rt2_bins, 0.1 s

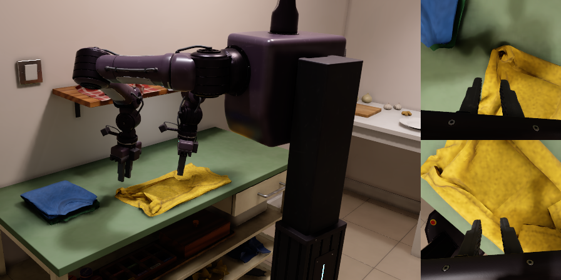R 437 62 882, 3 16 -99, 85 -53 -6, 27. L 504 248 878, 10 5 -99, 43 -90 0, 26. Base. Camera -736 837 1492, 75 -58 -33, -60 -80 4

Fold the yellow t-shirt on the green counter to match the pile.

0 135 117 126 127 126 139 193 127 126 126 128 127 125 194 128 128 128
